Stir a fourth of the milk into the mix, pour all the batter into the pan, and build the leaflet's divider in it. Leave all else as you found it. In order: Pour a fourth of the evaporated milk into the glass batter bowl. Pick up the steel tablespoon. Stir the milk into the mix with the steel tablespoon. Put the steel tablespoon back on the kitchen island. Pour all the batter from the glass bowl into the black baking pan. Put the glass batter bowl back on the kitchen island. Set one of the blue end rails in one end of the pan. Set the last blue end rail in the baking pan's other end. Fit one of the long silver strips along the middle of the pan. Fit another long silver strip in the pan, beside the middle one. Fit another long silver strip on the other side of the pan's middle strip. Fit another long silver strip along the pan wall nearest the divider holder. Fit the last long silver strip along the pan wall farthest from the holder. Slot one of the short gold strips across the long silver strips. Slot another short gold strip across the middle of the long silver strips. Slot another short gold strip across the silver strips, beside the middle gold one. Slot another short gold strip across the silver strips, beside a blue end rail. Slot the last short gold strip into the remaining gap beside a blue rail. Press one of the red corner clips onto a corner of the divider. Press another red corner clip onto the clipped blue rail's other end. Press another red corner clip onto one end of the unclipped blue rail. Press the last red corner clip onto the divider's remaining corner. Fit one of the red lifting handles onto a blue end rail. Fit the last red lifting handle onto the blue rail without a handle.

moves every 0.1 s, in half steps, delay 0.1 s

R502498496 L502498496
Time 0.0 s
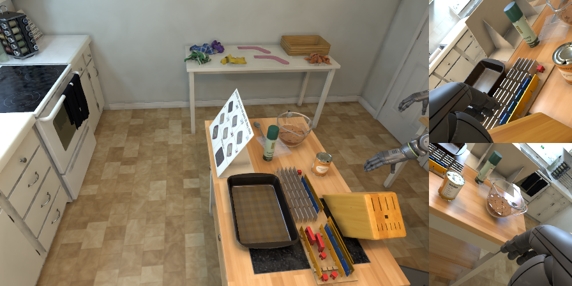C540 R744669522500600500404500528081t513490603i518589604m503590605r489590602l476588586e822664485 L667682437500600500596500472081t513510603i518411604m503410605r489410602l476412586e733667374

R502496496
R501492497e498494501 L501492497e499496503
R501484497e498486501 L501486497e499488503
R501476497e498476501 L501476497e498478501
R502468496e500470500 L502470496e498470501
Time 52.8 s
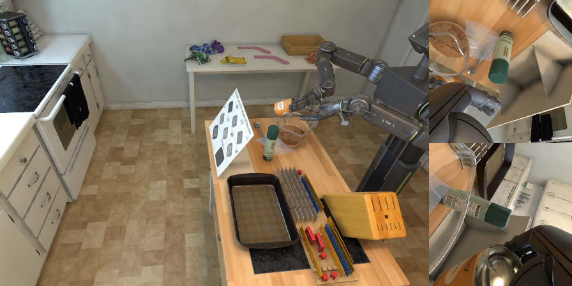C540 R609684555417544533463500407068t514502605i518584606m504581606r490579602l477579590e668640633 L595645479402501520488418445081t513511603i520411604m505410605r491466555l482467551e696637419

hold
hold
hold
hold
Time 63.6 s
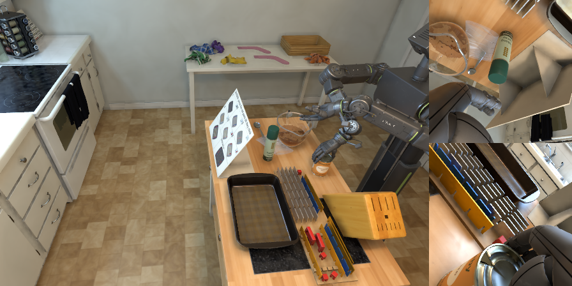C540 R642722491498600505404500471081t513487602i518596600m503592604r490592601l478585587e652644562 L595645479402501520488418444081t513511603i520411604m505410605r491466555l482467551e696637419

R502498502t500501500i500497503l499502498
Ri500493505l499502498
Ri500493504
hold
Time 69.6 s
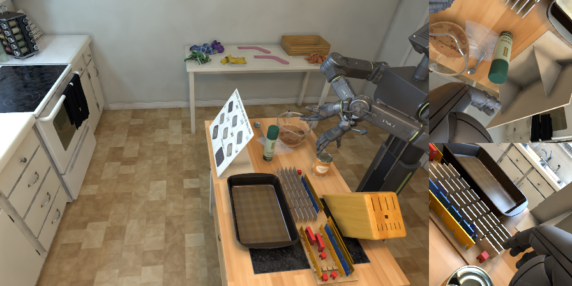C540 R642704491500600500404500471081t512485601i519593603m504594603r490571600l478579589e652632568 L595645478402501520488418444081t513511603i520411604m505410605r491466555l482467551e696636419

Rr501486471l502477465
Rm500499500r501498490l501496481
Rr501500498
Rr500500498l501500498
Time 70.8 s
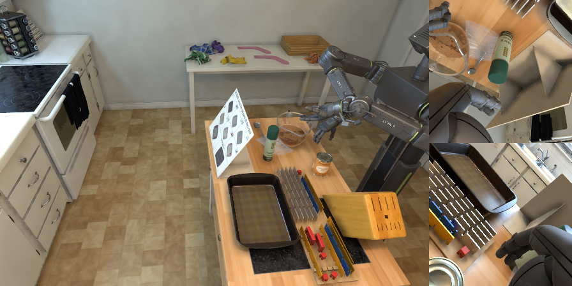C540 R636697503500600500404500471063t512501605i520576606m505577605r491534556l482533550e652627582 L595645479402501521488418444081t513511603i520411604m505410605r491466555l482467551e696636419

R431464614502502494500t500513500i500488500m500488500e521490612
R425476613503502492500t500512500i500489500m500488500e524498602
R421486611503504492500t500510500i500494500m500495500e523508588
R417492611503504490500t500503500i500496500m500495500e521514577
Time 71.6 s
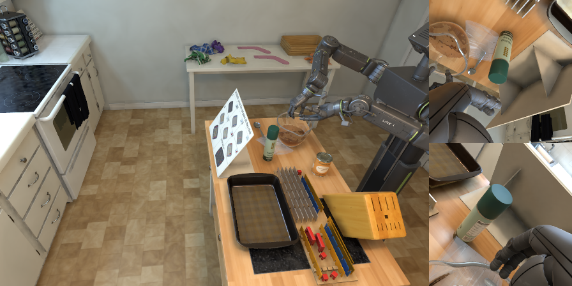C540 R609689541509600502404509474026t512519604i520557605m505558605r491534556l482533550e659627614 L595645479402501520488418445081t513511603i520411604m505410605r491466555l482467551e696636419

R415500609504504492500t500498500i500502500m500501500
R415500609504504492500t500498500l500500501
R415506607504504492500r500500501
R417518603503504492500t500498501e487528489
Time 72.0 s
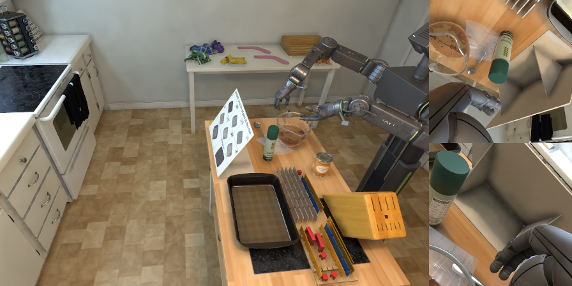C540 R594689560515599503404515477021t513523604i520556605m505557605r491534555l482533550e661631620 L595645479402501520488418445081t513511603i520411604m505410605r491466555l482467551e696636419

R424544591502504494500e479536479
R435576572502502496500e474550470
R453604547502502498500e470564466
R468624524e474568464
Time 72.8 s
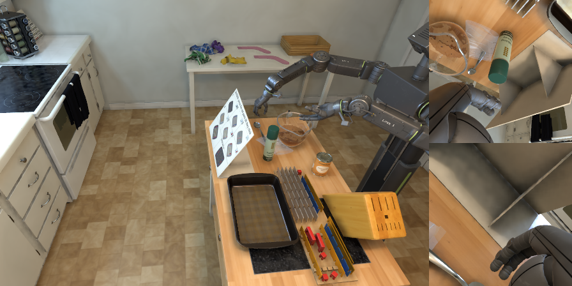C540 R575717580521598504404521480024t513521605i520557605m505557605r491534556l482533550e655649613 L595645479402501520488418445081t513511603i520411604m505410605r491466555l482467551e696636419

R502528496
R504506496
hold
hold
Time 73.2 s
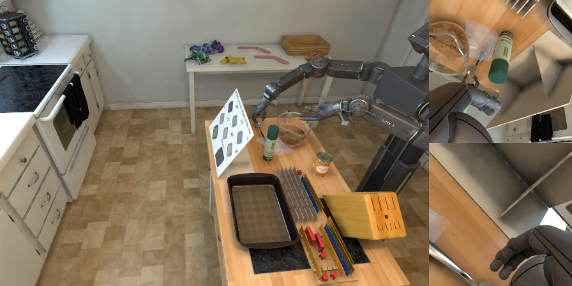C540 R575726579520598504404521480024t513521605i520557605m505557605r491534556l482533550e654654610 L595645479402501520488418445081t513511603i520411604m505410605r491466555l482467551e696636419

hold
hold
R504498498
R504498496
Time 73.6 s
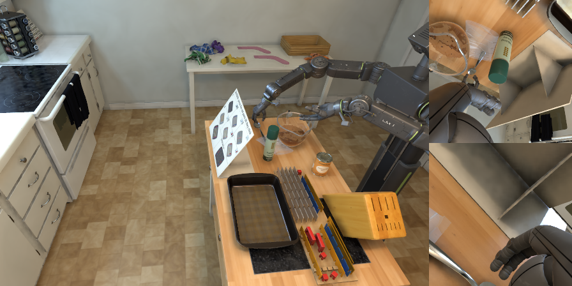C540 R575726579520598504404521480024t513521605i520557605m505557605r491534556l482533550e654654610 L595645479402501520488418445081t513511603i520411604m505410605r491466555l482467551e696636419

hold
hold
hold
hold
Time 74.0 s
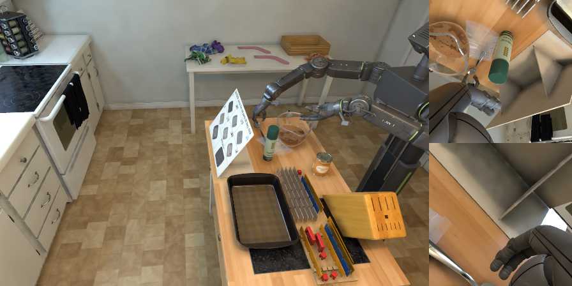C540 R575726579520598504404521480024t513521605i520557605m505557605r491534556l482533550e654654610 L595645479402501520488418445081t513511603i520411604m505410605r491466555l482467551e696636419

hold
hold
hold
hold
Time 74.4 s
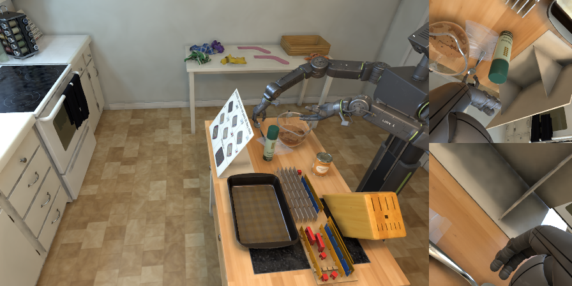C540 R575726579520598504404521480024t513521605i520557605m505557605r491534556l482533550e654654610 L595645479402501520488418445081t513511603i520411604m505410605r491466555l482467551e696636419

hold
hold
hold
hold
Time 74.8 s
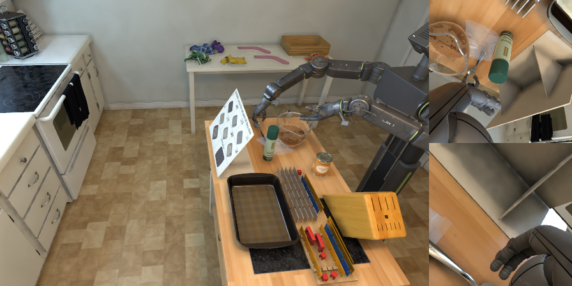C540 R575726579520598504404521480024t513521605i520557605m505557605r491534556l482533550e654654610 L595645479402501520488418445081t513511603i520411604m505410605r491466555l482467551e696636419

hold
hold
hold
hold
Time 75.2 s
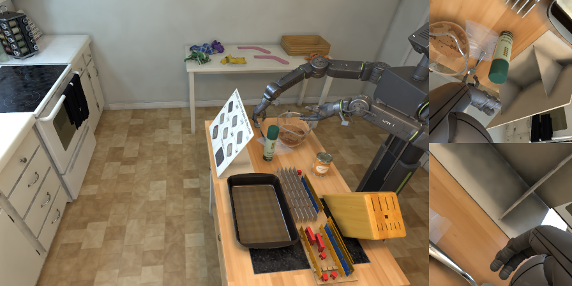C540 R575726579520598504404521480024t513521605i520557605m505557605r491534556l482533550e654654610 L595645479402501520488418445081t513511603i520411604m505410605r491466555l482467551e696636419

hold
hold
hold
hold
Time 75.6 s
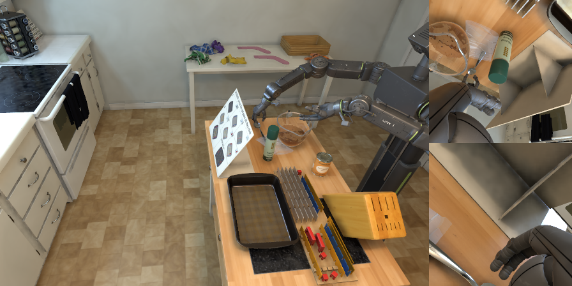C540 R575726579520598504404521480024t513521605i520557605m505557605r491534556l482533550e654654610 L595645479402501520488418445081t513511603i520411604m505410605r491466555l482467551e696636419

hold
hold
hold
hold
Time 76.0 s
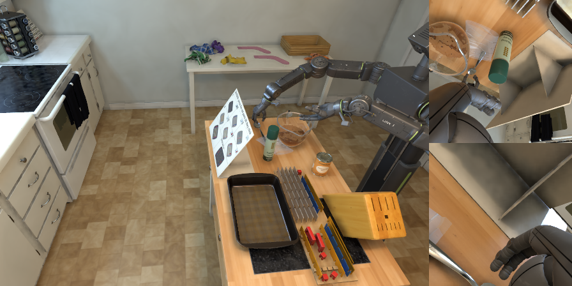C540 R575726579520598504404521480024t513521605i520557605m505557605r491534556l482533550e654654610 L595645479402501520488418445081t513511603i520411604m505410605r491466555l482467551e696636419

hold
hold
hold
hold
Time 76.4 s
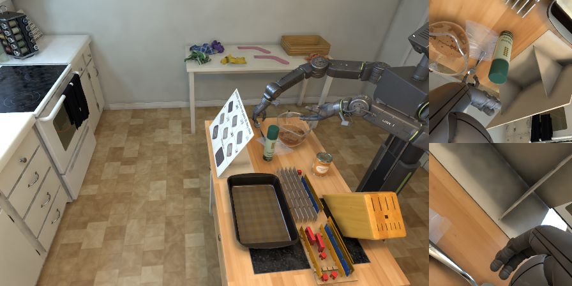C540 R575726579520598504404521480024t513521605i520557605m505557605r491534556l482533550e654654610 L595645479402501520488418445081t513511603i520411604m505410605r491466555l482467551e696636419

hold
hold
hold
hold
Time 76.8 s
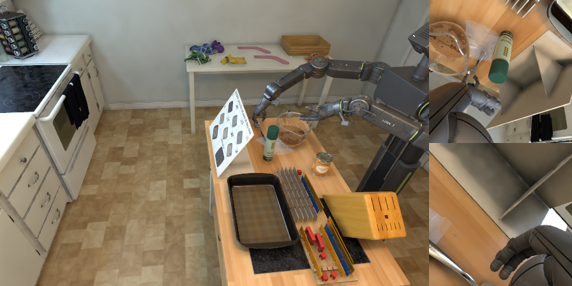C540 R575726579520598504404521480024t513521605i520557605m505557605r491534556l482533550e654654610 L595645479402501520488418445081t513511603i520411604m505410605r491466555l482467551e696636419

hold
hold
hold
hold
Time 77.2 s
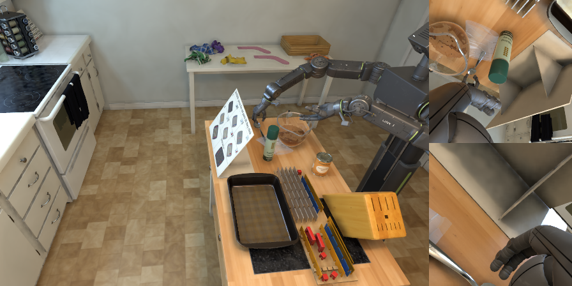C540 R575726579520598504404521480024t513521605i520557605m505557605r491534556l482533550e654654610 L595645479402501520488418445081t513511603i520411604m505410605r491466555l482467551e696636419

hold
hold
hold
hold
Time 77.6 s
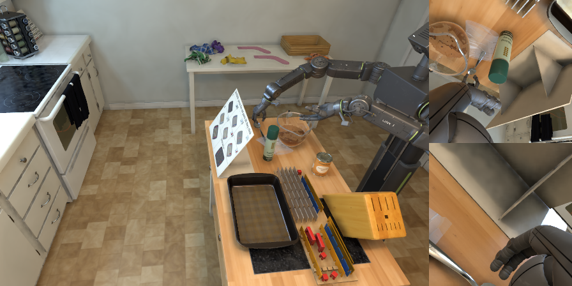C540 R575726579520598504404521480024t513521605i520557605m505557605r491534556l482533550e654654610 L595645479402501520488418445081t513511603i520411604m505410605r491466555l482467551e696636419

hold
hold
hold
hold
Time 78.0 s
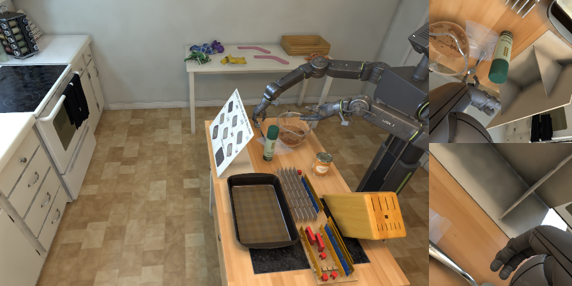C540 R575726579520598504404521480024t513521605i520557605m505557605r491534556l482533550e654654610 L595645479402501520488418445081t513511603i520411604m505410605r491466555l482467551e696636419

hold
hold
hold
hold
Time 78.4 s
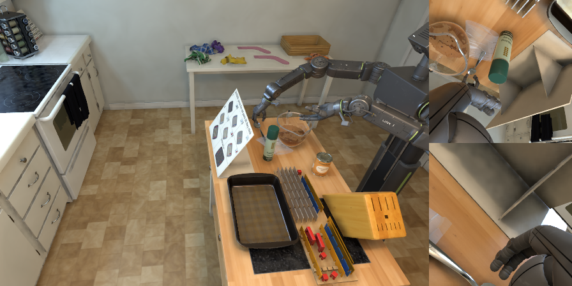C540 R575726579520598504404521480024t513521605i520557605m505557605r491534556l482533550e654654610 L595645479402501520488418445081t513511603i520411604m505410605r491466555l482467551e696636419

hold
hold
hold
hold
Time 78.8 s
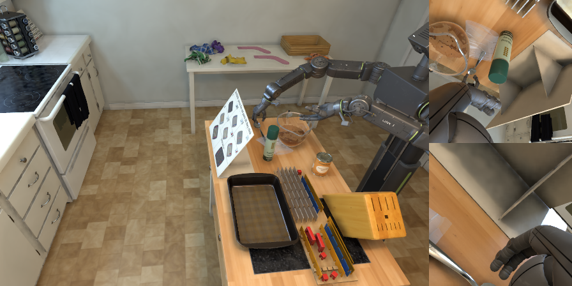C540 R575726579520598504404521480024t513521605i520557605m505557605r491534556l482533550e654654610 L595645479402501520488418445081t513511603i520411604m505410605r491466555l482467551e696636419

hold
hold
hold
hold
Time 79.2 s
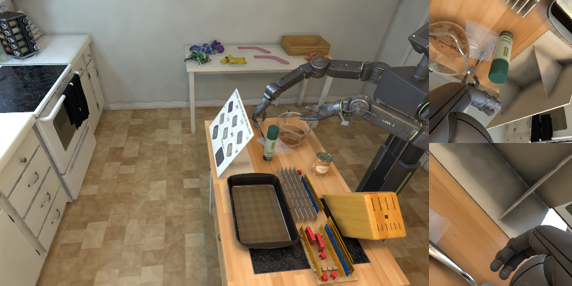C540 R575726579520598504404521480024t513521605i520557605m505557605r491534556l482533550e654654610 L595645479402501520488418445081t513511603i520411604m505410605r491466555l482467551e696636419

hold
hold
hold
hold
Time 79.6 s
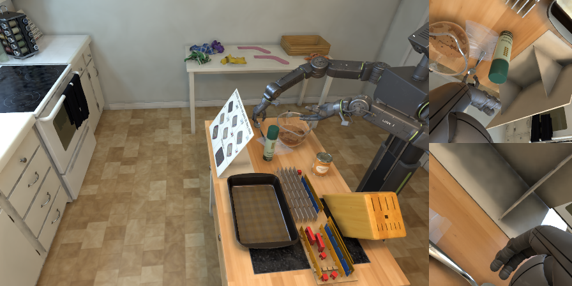C540 R575726579520598504404521480024t513521605i520557605m505557605r491534556l482533550e654654610 L595645479402501520488418445081t513511603i520411604m505410605r491466555l482467551e696636419

hold
hold
hold
hold
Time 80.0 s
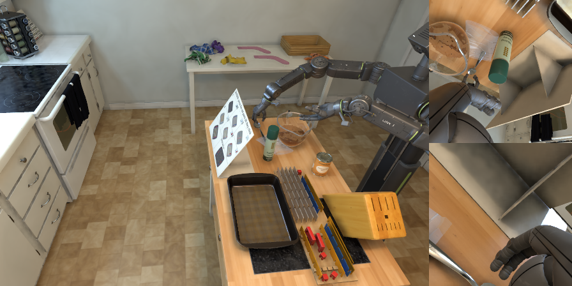C540 R575726579520598504404521480024t513521605i520557605m505557605r491534556l482533550e654654610 L595645479402501520488418445081t513511603i520411604m505410605r491466555l482467551e696636419

hold
hold
hold
hold
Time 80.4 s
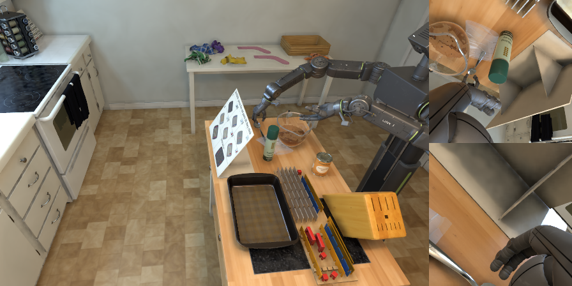C540 R575726579520598504404521480024t513521605i520557605m505557605r491534556l482533550e654654610 L595645479402501520488418445081t513511603i520411604m505410605r491466555l482467551e696636419

hold
hold
hold
hold
